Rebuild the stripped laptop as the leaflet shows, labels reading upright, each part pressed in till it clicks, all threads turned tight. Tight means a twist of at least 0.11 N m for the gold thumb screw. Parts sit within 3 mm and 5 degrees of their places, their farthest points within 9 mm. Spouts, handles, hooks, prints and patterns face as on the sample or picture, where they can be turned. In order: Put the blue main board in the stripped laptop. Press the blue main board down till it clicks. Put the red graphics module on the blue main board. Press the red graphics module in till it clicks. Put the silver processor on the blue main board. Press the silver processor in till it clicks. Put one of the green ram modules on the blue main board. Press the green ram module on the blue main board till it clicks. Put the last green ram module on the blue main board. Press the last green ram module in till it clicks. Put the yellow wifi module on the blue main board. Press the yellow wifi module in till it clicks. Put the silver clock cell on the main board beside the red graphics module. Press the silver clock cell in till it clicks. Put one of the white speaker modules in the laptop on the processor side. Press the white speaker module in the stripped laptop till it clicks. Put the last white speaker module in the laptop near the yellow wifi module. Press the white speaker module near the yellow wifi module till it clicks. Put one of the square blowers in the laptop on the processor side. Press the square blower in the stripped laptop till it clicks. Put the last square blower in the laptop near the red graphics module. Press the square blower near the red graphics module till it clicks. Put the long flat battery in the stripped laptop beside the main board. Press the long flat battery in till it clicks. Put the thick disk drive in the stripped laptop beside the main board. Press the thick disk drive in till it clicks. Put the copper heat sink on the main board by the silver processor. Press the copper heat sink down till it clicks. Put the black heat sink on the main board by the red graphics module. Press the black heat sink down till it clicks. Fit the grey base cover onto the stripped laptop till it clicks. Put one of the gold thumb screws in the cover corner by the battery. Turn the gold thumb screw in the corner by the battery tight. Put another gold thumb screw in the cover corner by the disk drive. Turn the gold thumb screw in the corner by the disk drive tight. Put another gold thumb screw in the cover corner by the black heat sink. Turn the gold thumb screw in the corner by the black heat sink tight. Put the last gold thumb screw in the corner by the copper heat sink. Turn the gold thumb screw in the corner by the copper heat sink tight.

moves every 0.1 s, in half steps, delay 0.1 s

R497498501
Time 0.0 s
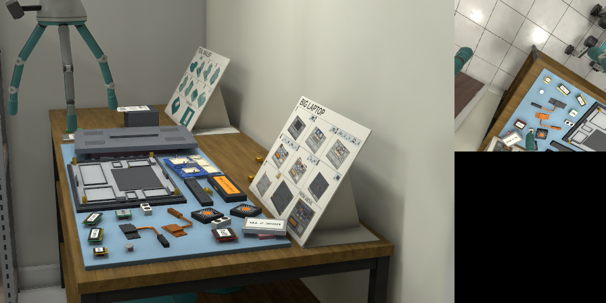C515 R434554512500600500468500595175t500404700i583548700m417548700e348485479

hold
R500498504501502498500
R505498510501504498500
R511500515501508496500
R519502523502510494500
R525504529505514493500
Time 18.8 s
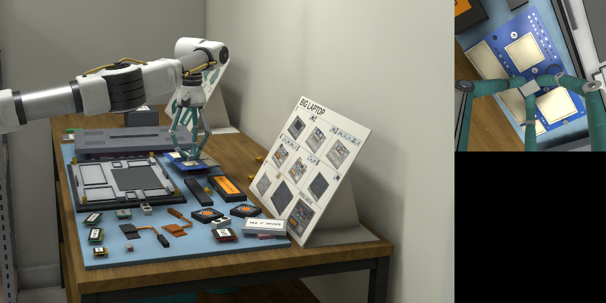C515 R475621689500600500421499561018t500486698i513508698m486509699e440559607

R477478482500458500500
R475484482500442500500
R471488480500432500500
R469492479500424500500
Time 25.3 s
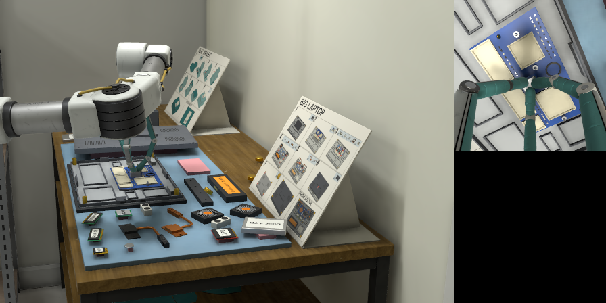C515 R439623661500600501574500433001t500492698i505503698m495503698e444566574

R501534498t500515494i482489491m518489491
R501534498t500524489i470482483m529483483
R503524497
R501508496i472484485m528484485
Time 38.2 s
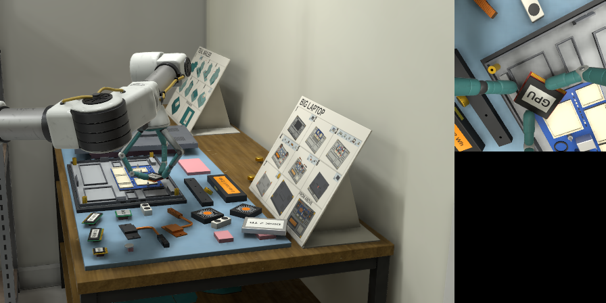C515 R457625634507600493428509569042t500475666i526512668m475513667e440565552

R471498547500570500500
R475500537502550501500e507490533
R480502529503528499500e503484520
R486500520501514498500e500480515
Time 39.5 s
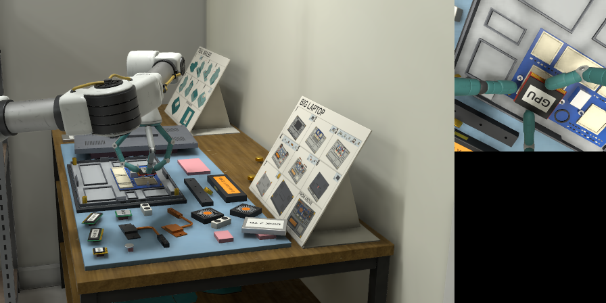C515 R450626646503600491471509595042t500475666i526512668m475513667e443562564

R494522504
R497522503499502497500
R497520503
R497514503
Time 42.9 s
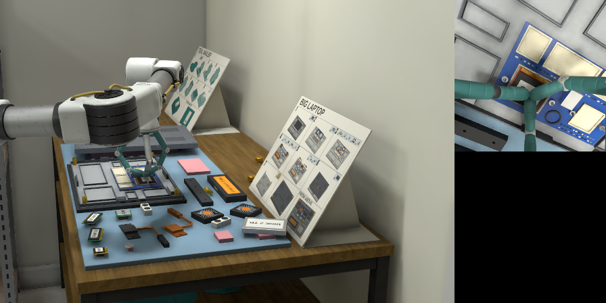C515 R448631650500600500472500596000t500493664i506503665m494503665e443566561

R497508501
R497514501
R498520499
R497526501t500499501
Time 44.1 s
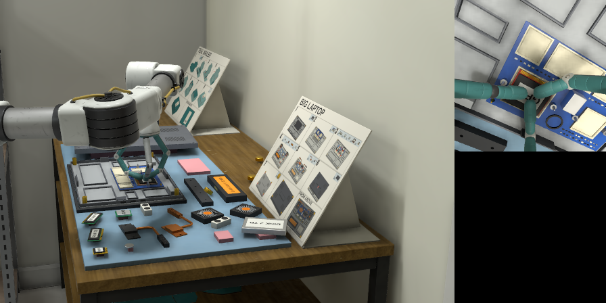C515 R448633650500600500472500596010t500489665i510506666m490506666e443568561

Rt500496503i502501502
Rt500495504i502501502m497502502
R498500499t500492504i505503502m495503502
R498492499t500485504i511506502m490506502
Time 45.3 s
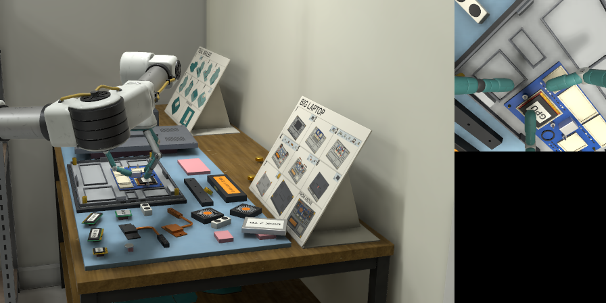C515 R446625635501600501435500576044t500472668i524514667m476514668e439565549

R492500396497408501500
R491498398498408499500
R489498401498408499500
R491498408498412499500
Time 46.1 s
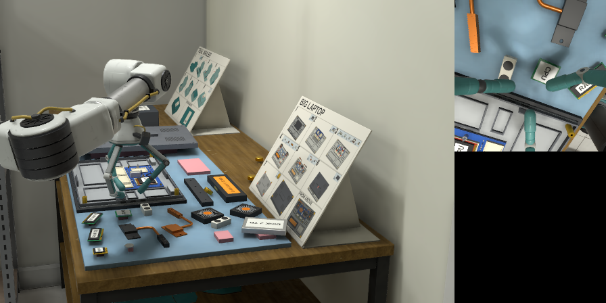C515 R444626601500600501402500481042t500473667i524514667m477513668e421569517

R495498474
R496498488
R498498495500500500500
R498496499
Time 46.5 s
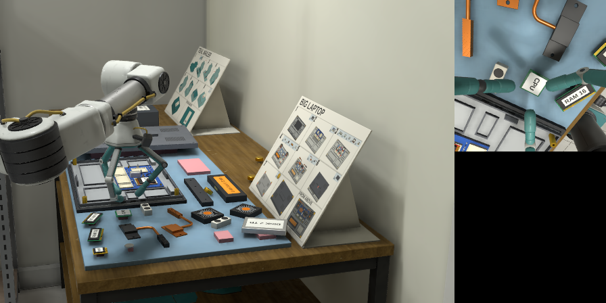C515 R443626596499600500404499473042t500473667i524514667m477513668e418569513

hold
hold
R497508501
R497520501498498499500
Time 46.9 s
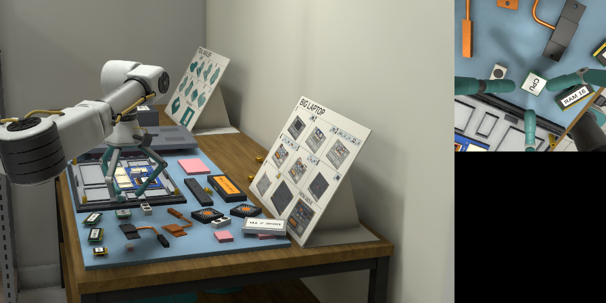C515 R443626596499600501404500473042t500473667i524514667m477513668e417569513

R498534499
R500536500499498497500
R500534500
R499526502
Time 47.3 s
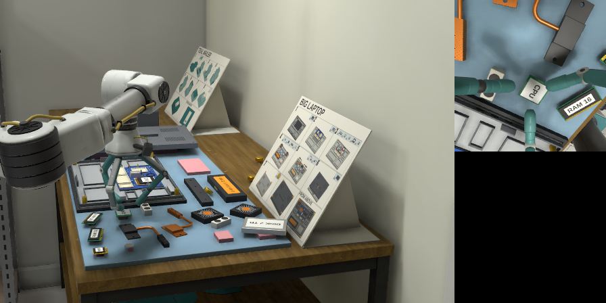C515 R444632596500600500404500472042t500473667i524514667m477513668e417571513

R499516502
R497508503t500503500i498499500m503499500
Rt500505500i496497500m504498500
Rt500505500i496497500m504497500
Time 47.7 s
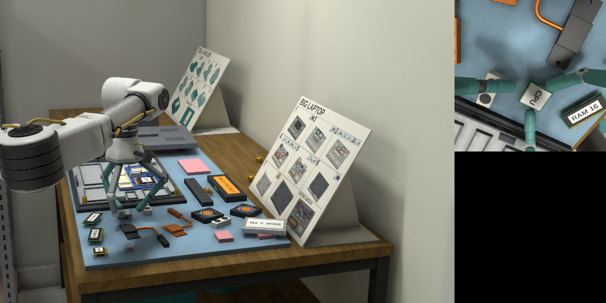C515 R444635596500600500404500472039t500475667i523514667m478513668e417572512

R497498501t500505500i496498500m504497500
Ri496498500m504498500
Rt500501499i497499499m503499499
Rt500502498i495498497m505498497
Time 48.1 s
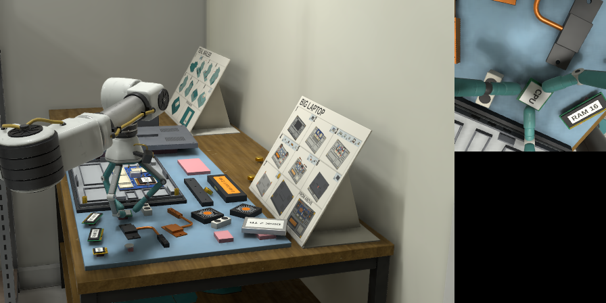C515 R444635596500600500404500472031t500480667i521511668m481510668e417573512

hold
hold
hold
R497490501
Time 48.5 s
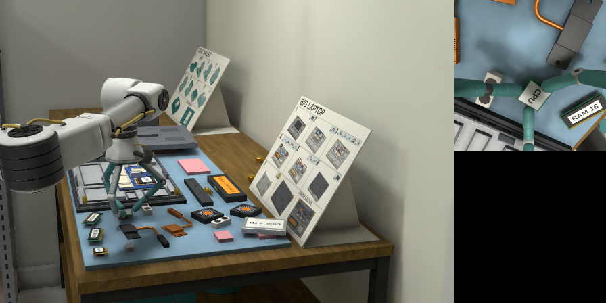C515 R444635596500600500404500472029t500482665i521510667m481509667e417573512

R497482501
R498470506
R497462512
R497460525500494500500
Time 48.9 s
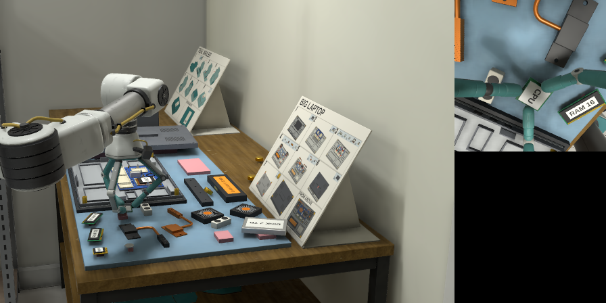C515 R444632596500600500404500472029t500482665i521510667m481509667e417572513

R495466535500486500500
R495476545500468500500e528488533
R495484552500448500500e531490540
R494490560500430500500e534496544
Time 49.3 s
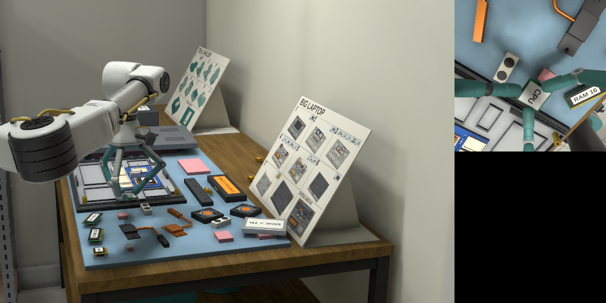C515 R443626604500600500410500456029t500482665i521510667m481509667e423569519

R492494564500418500500e536498551
R492496570500412500500
R491498572500410500500
R492498574501410498500
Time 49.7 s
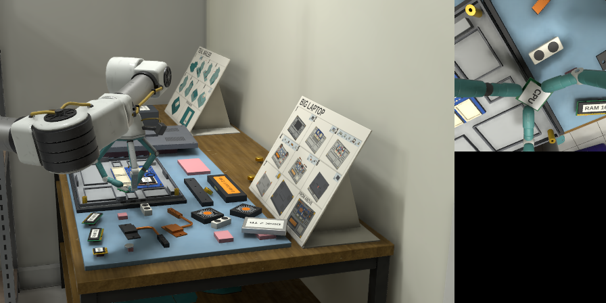C515 R443626614500600500440500420029t500482665i521510667m481509667e429569527

R492498574501412498500
R492498574501410498500
R490498575500410500500e529500563
R492498576500410500500e526498564
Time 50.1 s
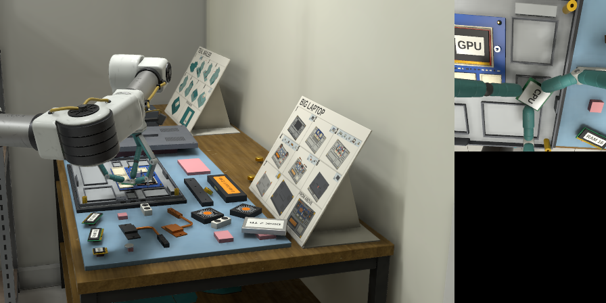C515 R442626628501600500492500400029t500482665i521510667m481509667e436569539

R492496576502410501500e524498565
R492498574502410501500
R492498574502410501500
R492498574500410500500
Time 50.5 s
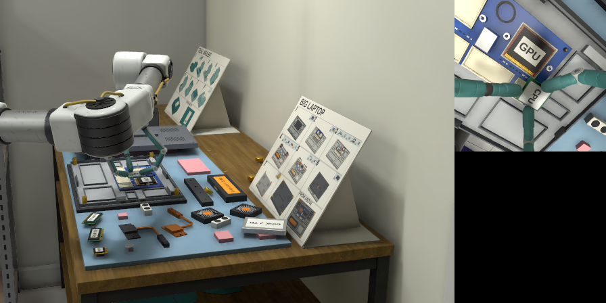C515 R441626643500600500553500415029t500482665i521510667m481509667e442569556

R492496576501410498500
R492498574501410498500
R491498572501410498500
R491498565500410500500
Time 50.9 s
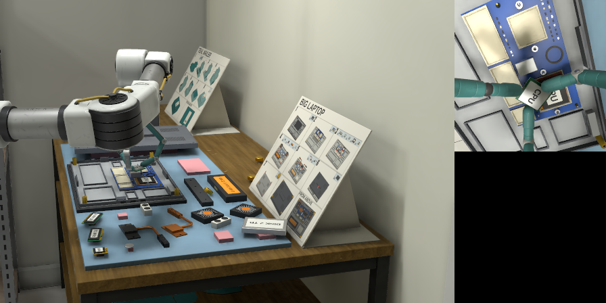C515 R440626655500600500587500451029t500482665i521510667m481509667e444569566

R494498560502412501500
R494498554502414501500
R494498547502422501500e499498540
R495498541501438498500
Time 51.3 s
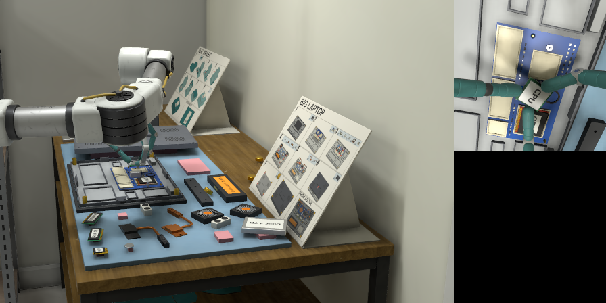C515 R439626666499600500600501503029t500482665i521510667m481509667e445569577

R495498535501456498500
R496502526501476498500
R496504520
hold
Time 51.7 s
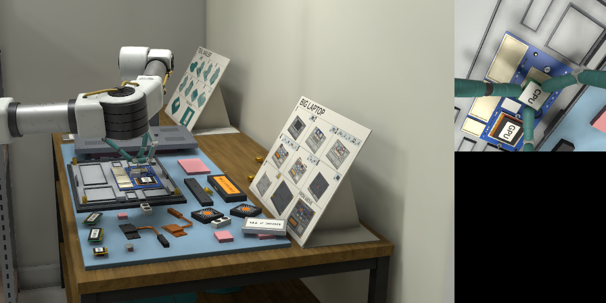C515 R439626671500600500596500529029t500482665i521510667m481509667e444568583

R496500505
hold
hold
hold
R499506502500496500500
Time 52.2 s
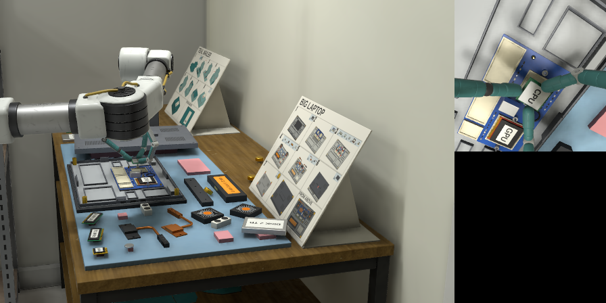C515 R439627672500600501596500529029t500482665i521510667m481509667e444569584

R499514502498492499500
R502522501498490499500
R500522500498490499500
R500520500
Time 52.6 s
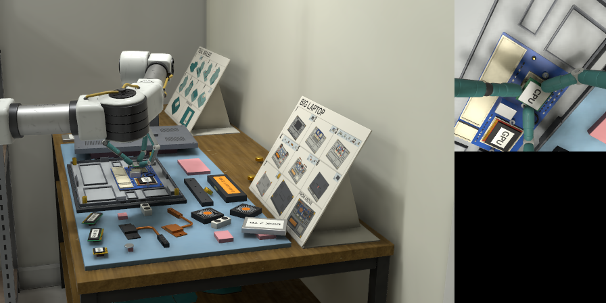C515 R439630672500600500594500533029t500482665i521510667m481509667e445570585

R497514501
R497510501
hold
Rt500497501i497500499m503501499
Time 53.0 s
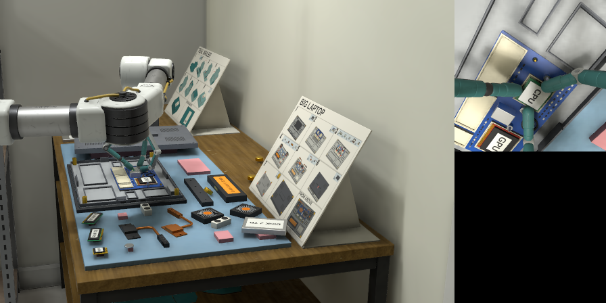C515 R439633672500600500594500535029t500482665i521510667m480508667e445572585

R497500501500498500500t500493502i501502500m498504500
Rt500490502i504504500m495506500
R497500501500500500500i504504501m495505501
Ri505503501
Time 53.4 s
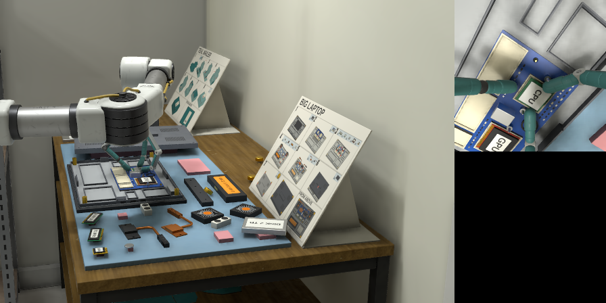C515 R439633672500600500593500536039t500473667i522512666m478513667e445572585

Ri504502502
hold
hold
R497488501
R499480502t500503500i499499501m503498500
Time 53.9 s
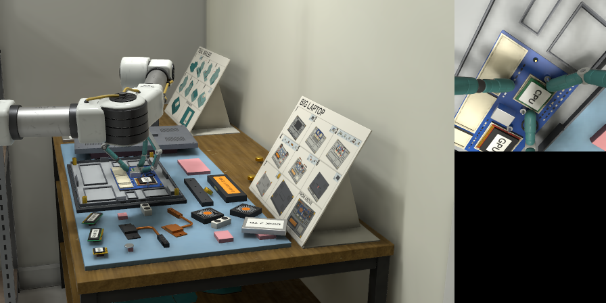C515 R439633672500600500594500535044t500472667i525515667m476514668e445572584

R501480503t500505500i496497500m505497500
R503488503t500505500
R503496503t500505500i495497500m505497500
R504498506t500505500i495497500m505497500
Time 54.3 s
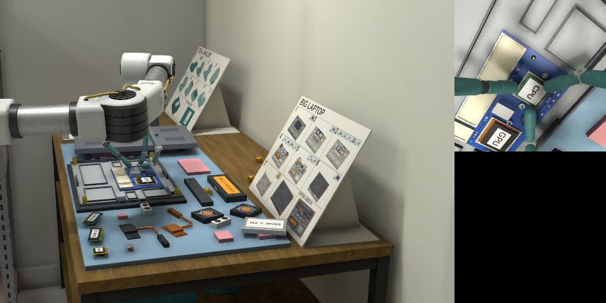C515 R440630672500600500594500535035t500477667i522512668m480511668e445571585

Rt500505500i495497500m505497500
Rt500505500i495497500m505497500
Rt500505500i495497500m505497500
R497500501t500505500i495497500m505497500
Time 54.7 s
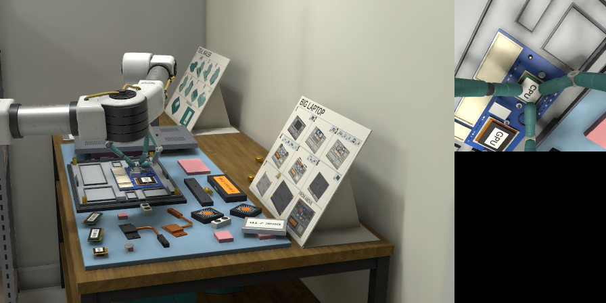C515 R441630673500600500594500535020t500484667i515509668m487508668e444570585

R497502501t500505500i495497500m505497500
R497504501t500505500i495497500
R498504499t500502500i498499499m502499499
R498508499t500506496i492496495m508495495
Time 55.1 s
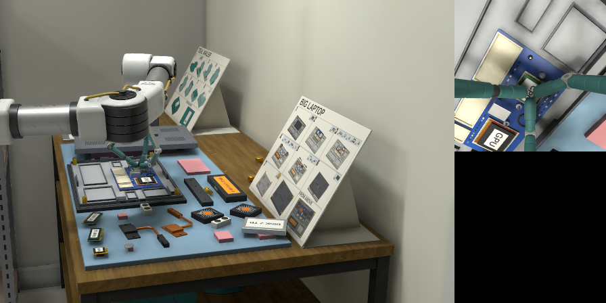C515 R441631673500600500594500535007t500490667i509505668m492504668e445571585

R497514501t500502499i497499499m502499499
R497520501t500505497i493496497m506497497
R497524501t500499502i501501502m498502502
R497532501t500498503i502501502
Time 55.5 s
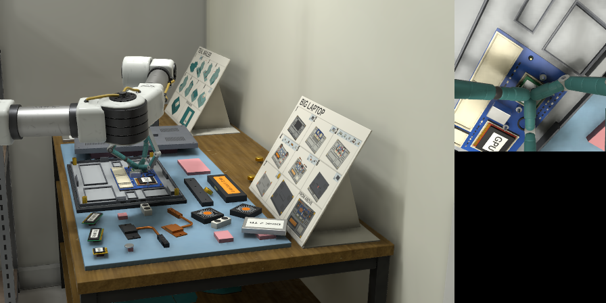C515 R441633673500600500594500535000t500494664i506504665m495502665e445572585

R499534502t500497505i502501503m497502503
R499530502t500498502i499499501m501500501
R501514503t500501501i495496499m505497499
R501502503t500505498i491494496m509494496
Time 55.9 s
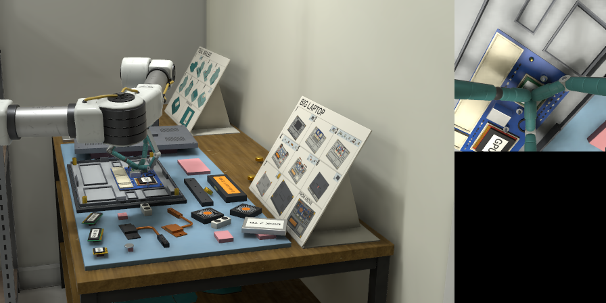C515 R440633673500600501594499535000t500494663i506504664m495503664e445572585

R499498502t500508496i487492494m513493494
Ri488493494m512494494
Rt500506497i489495495m511496495
R496498499t500504499i493496497m507497497
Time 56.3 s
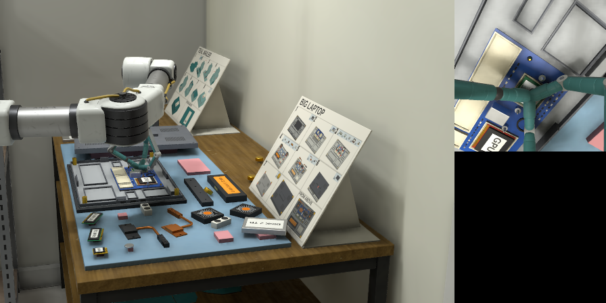C515 R441633673500600500594500535000t500495664i504502665m495502664e445572585

Rt500497504i503502503m497503503
Rt500494504i505503503m495504503
R497490501t500489503i510506502m490506502
R496482499500502500500t500482502i515509501m486508501
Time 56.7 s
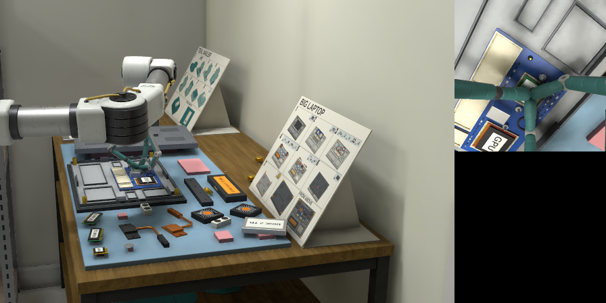C515 R441633673500600500594500535004t500493666i507504667m493504667e445572585

R494468487500508500500t500478501i516509500m485508500
R492458467500520500500t500489500i509505500m491505500
R488464437499540502500t500498500i503502500
R485476412499560504500
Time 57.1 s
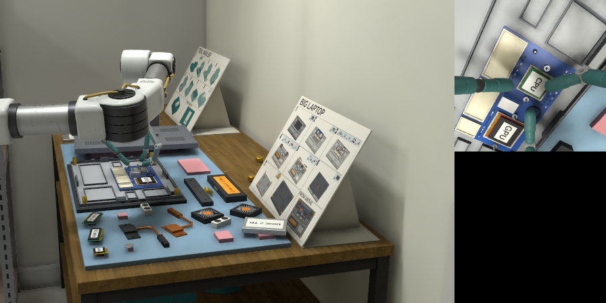C515 R440627669500600500596500528043t500471668i523513667m477513667e445570583

R483488395500576504500t500502500
R481494385500584506500
R478498382500588506500
R478498380500588506500e471508372
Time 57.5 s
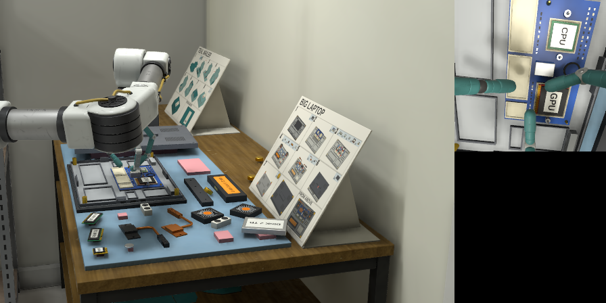C515 R437625650497600501598503481041t500474668i523514667m477513667e443570565

R480498382500588506500e460502366
R480498381502590505500
R478498382502590505500
R478498380502590505500
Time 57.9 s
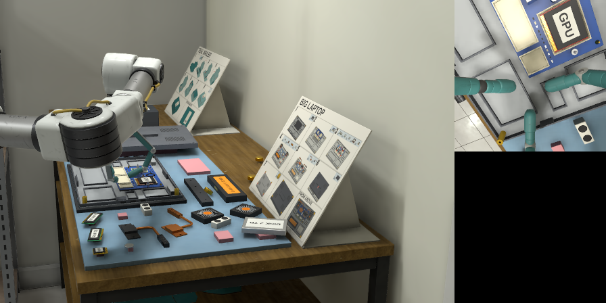C515 R433625628496600505573507432041t500474668i523514667m477513667e436571541

R478498382503588503500
R477498384503588503500
R478498392504584501500
R480498402504578501500
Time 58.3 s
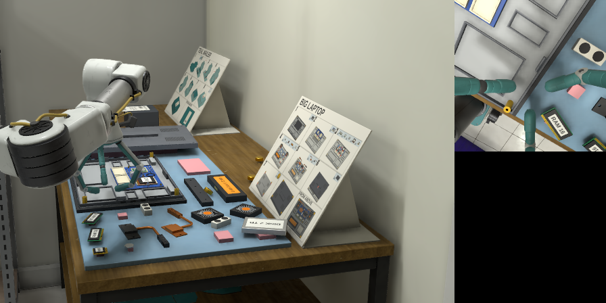C515 R429625607498599510525510404041t500474668i523514667m477513667e421572517

R484498421502562501500
R486498437501544503500
R490498455499524502500
R493498469
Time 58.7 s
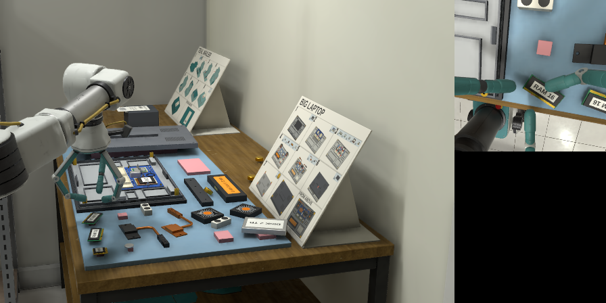C515 R427625593501599512489512401041t500474668i523514667m477513667e404572501

R495498485
R498498495
hold
hold
hold
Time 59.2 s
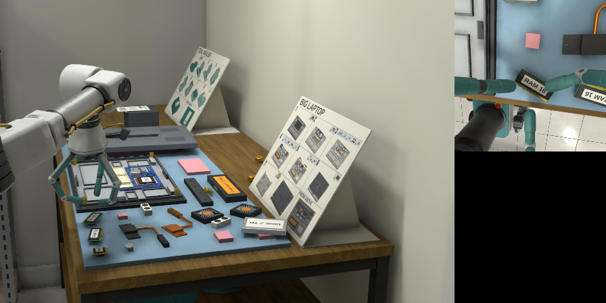C515 R427626589501599512487512402041t500474668i523514667m477513667e399572498

R499508504
R498520506
R499530508501500498500
R499534508
R498532506
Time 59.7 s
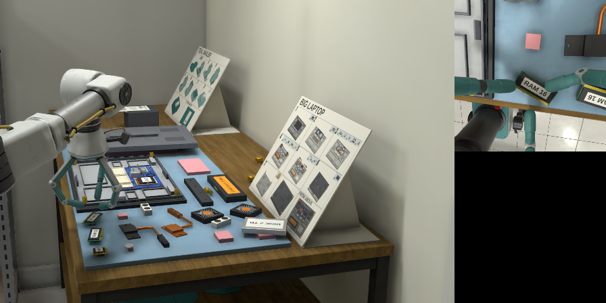C515 R427629590501599512487512402041t500474668i523514667m477513667e400573498

R497526503
R497516501
R497508501t500503500i498498500m502499500
Rt500508500i493496500m507496500
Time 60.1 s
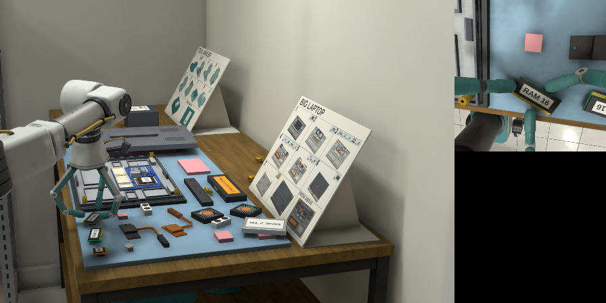C515 R427634590502599512487512402041t500474668i523514667m477513667e399574498

Rt500501500i499499500m501500500
Rt500503498i496498498m504498498
Rt500503500i498499500m502499500
Ri496498501m504498501
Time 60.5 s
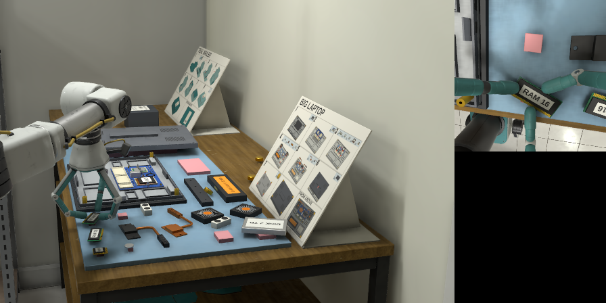C515 R427635591502599512487512402032t500478667i519511667m480511667e399574498

Rt500504501i497498501m503498501
Rt500501500i499500500m500499500
Rt500502498i497498498m503498498
Rt500502498i496498498m504498498
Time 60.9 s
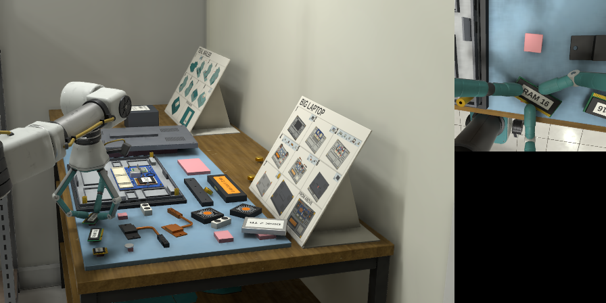C515 R427635590502599512487512402024t500483667i516509668m483509668e399574498

Rt500503499i496498498m505498498
hold
R499494502
R499488502
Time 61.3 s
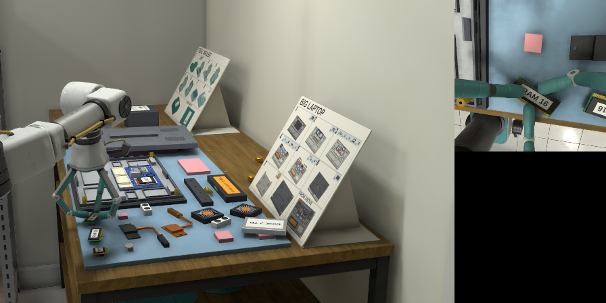C515 R427635590502599512487512402021t500486666i517508667m484508667e399574498

R499478504
R497468507
R498460521
R500460539498498499500e542486529
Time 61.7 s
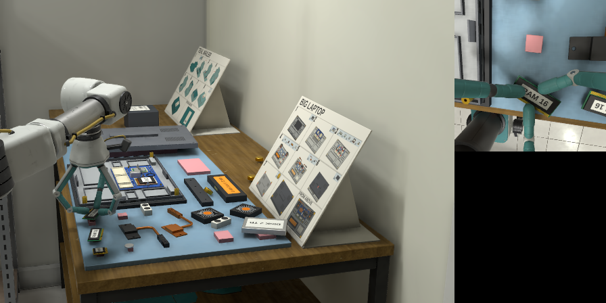C515 R427631591502599512487512402021t500486666i517508667m484507667e401573499

R503468563498494499500
R503478585500488500500
R505488601500482500500
R505494614500478500500
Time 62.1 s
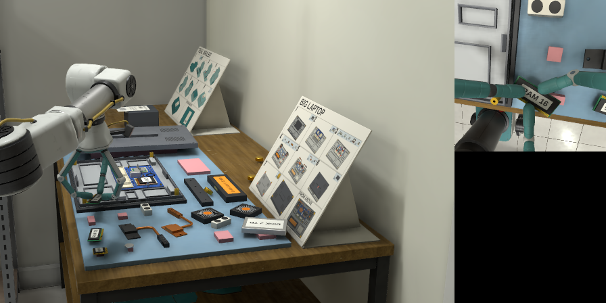C515 R428626601502599512490512401021t500486666i517508667m484507667e411571507

R506498621500476500500
R505498624500474500500
R506498623501474498500e570496611
R506498623501472498500e560494610
